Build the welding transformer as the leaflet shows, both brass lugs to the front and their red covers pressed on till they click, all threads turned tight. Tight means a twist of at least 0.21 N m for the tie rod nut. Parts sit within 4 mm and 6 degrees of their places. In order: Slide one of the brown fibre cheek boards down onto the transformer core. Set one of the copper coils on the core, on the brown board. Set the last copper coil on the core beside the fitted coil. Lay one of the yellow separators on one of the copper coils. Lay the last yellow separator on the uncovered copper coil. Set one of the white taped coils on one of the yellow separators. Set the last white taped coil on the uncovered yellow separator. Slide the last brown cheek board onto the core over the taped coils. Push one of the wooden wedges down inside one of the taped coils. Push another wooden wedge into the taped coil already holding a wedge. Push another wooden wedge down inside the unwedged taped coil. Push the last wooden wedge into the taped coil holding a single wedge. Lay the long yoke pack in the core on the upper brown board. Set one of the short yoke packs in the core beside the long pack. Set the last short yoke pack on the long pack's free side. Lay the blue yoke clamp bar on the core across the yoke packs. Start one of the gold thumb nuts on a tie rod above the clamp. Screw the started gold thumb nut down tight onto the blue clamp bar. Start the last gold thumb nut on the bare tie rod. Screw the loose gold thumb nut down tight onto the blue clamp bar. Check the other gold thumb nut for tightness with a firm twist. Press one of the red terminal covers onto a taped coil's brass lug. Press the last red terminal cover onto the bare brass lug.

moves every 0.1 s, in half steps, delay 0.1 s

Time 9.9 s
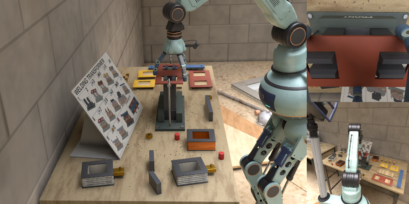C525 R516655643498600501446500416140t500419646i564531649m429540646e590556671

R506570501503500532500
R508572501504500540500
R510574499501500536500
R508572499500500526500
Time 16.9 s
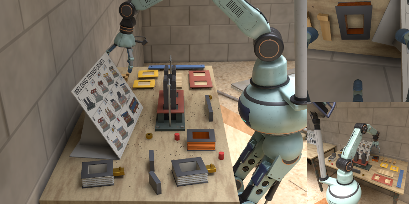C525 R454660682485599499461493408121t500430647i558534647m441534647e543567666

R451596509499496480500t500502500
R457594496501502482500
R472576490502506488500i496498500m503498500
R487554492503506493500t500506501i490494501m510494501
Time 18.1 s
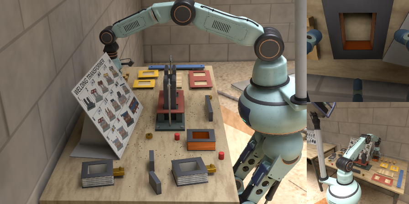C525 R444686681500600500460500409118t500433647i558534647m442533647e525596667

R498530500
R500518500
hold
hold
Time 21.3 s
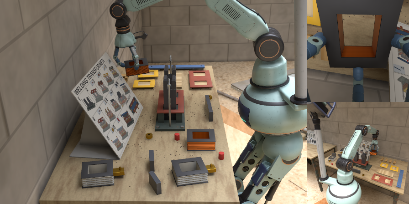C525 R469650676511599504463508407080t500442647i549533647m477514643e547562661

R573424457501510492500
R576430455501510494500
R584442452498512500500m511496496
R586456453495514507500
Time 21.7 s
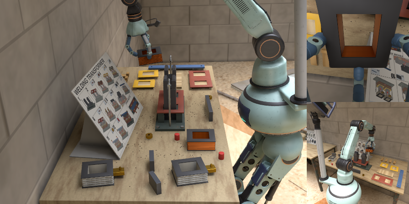C525 R485636667514599504457510410080t500442647i550532647m478515643e563549657

R585480458495514511500
R574502465496514513500
R549516477496510513500
R523518491499506508500i468462488m509496497
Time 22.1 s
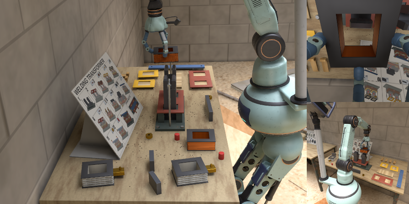C525 R502635658502600500447501415080t500442647i551531647m479514643e582540654

R506508497500504502500
R500498500
hold
hold
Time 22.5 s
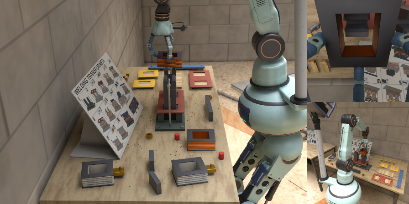C525 R503638658498600500445499417080t500442647i551531647m479514643e583540654

R500500502499500492500
R501510504498500488500m508497497
R501518504
R500520502
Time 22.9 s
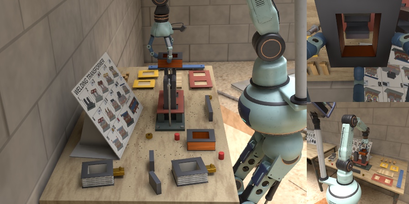C525 R504640658503600499445501417080t500442647i551531647m479515643e580541654

R502526502m507497498
R502536500
R502548500
R500554500
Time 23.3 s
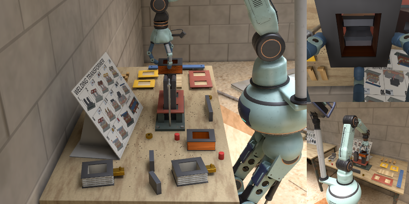C525 R504649659503600499445501417080t500442647i551531647m479515643e576543655

R502558500
R502558500
R502556500
R502552500
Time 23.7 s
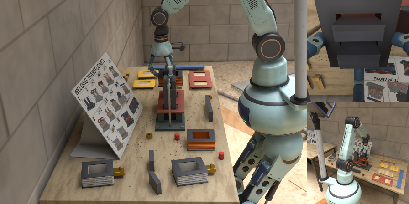C525 R504663659503600499445501417080t500442647i551531647m479515643e568546655

R502538502m506496498
R500524502
R502508500
R502496500
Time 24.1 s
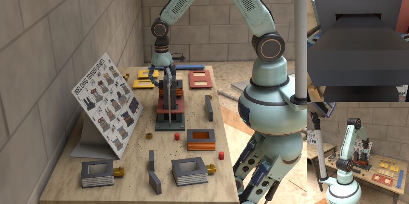C525 R504673659503600499445501416080t500442647i551531647m478514643e563549655

hold
hold
R502498500t500524498i470473493m504497499
Rt500508500i491491500m501499500
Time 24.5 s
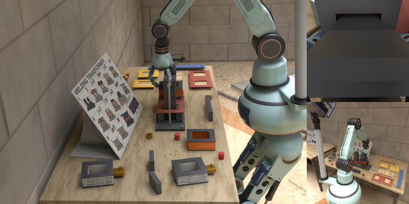C525 R504673659502600499445501417080t500442647i551531647m478514643e563549655

Rt500499500i501500500m499501500
R500490500t500497500i504500500m498502500
Rt500495500i506501500m496503500
Rt500485500i516508500m474514503
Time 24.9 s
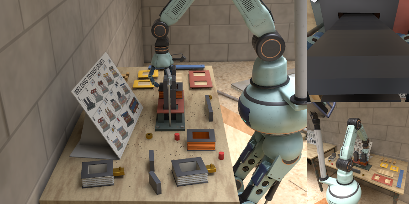C525 R504672659503600499445501416082t500441647i551532647m478515643e563549655

Rt500491500i511505500m467517503
Rt500497500i504501500m471515502
R502492500t500503500i497497500
R500468500t500503500i495496500
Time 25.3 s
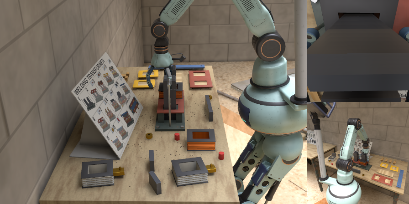C525 R504672659504600499445501417120t500431647i563536647m446532647e564549655

R500450500
R502444498
R503444495m499500500
R503440493
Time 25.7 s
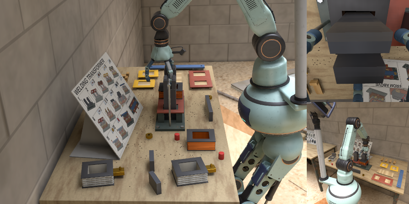C525 R504663659503600499445501417118t500433647i559533647m443533647e569546655

R508432485
R516416471
R526406454500500500500
R533410437
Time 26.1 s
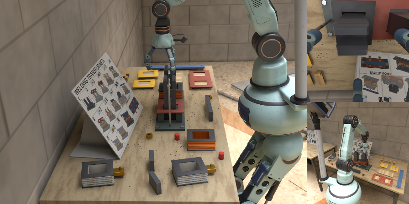C525 R506648655503600499445501417118t500433647i559533647m442533647e578542654

R539424420500500500500
R543444405
R539464393498500500500
R530488385
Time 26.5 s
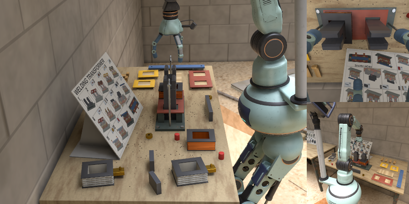C525 R516630636502600500445501417118t500433647i559533647m442533647e594537652

R520514382498500500500
R508538384
R500558389
R498572397498500500500
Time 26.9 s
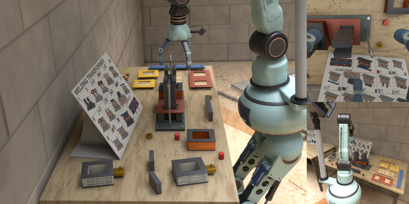C525 R519634611501600500445501417118t500433647i559533647m442533647e588539646

R501580405
R512586411
R523592418498502502500
R530596425
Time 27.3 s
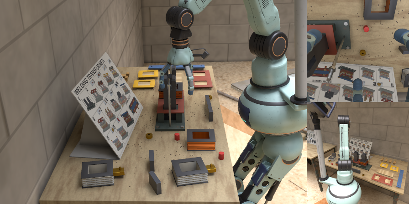C525 R521651591501600501445501417118t500433647i559533647m442533647e577544635

R533602435
R529608451
R522602469
R512582484
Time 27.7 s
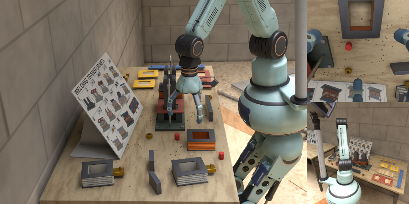C525 R527673578500600501444501417118t500433647i559533647m442533647e569552622

R505552495
R502526502
R500506502
R500500500
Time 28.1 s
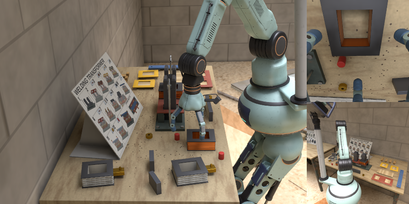C525 R528683577500600500444500417118t500433647i559533647m442533647e567555619

hold
R500506500
R499520506500498500500
R499532508
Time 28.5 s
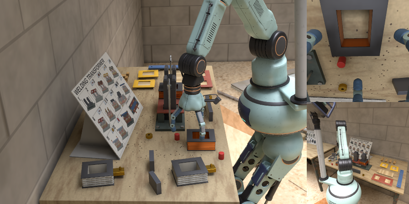C525 R528684577500600500444500417118t500433647i559533647m442533647e566556619

R501536504
R500530502
R500514500
hold
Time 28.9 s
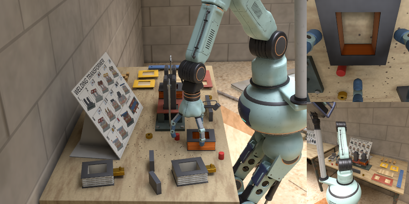C525 R528690578500600500445500417118t500433647i559533647m442533647e563559617

hold
Rt500503500i498499500m503499500
Rt500512500i491495500m510494500
hold
Rt500509500i491495500m510494500
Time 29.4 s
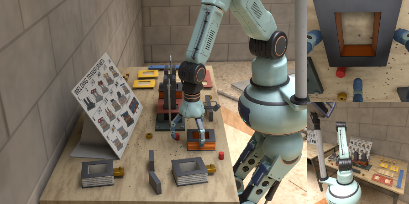C525 R528690578500600500445500417107t500439647i554531647m448530647e563559617

R500500500t500495500i502501500m510494500
Rm510494500
Rt500505500i490494500m508495499
Rt500521499i473484498m520489496
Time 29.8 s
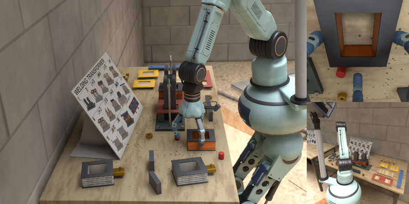C525 R528690578500600500445500416101t500436647i555532647m459523647e563559617

Rt500532497i461477492m529483490
Ri463477492
Rt500533495i462472490m518490493
Ri464470490m514493495
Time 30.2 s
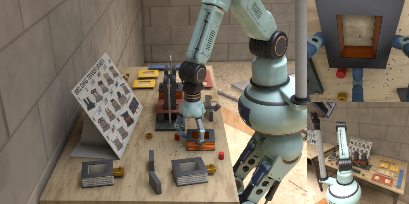C525 R529691578500600500445500416080t500441647i548533647m476513643e563559617

Ri465469490
Ri466468490m515493494
hold
R500498500i467467490
R500486500
R498468502i467465489
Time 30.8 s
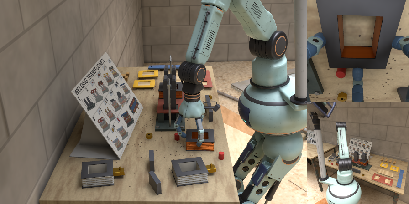C525 R528690578500600500445500417079t500442647i547534647m477513643e563559617

R498440512500500500500
R495408525i468464489m515494494
R493394537
R492394544
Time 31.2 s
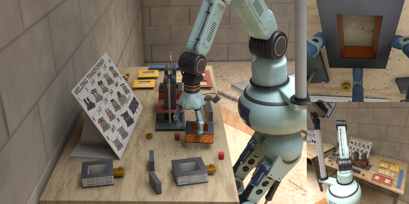C525 R527677582499600500445499416079t500442647i548533647m477514643e571550626

R490394546
R491394548
R493398549i468464489m514495495
R491398552
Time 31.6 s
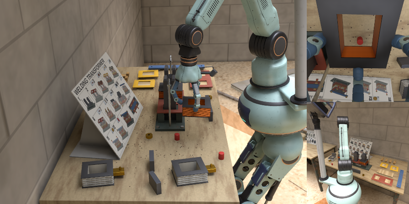C525 R525656592499600500445499417079t500442647i549533647m478514643e582542638

R486400555
R480406557
R469418565500500498500i467463489m512495495
R458430573
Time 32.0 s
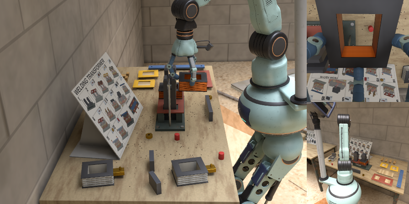C525 R522636604499600500445499416079t500442647i550532647m479514643e590538647

R445454579
R434476578
R435502572i467463488m511496496
R440520563
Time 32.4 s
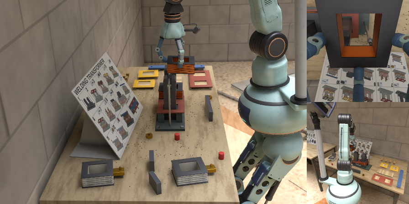C525 R509629621499600499445499416079t500442647i551532647m479514643e586539648

R460532542
R478534519
R495522507m510496496
R500504500500498498500
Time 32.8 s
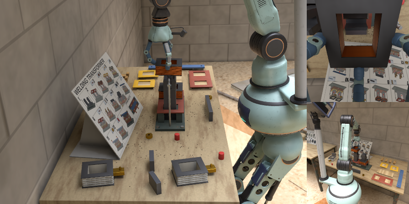C525 R501636628499600499445499416080t500442647i551531647m479514643e580541648

R502494500
Ri467462488m509496497
hold
hold
R502492500499500496500
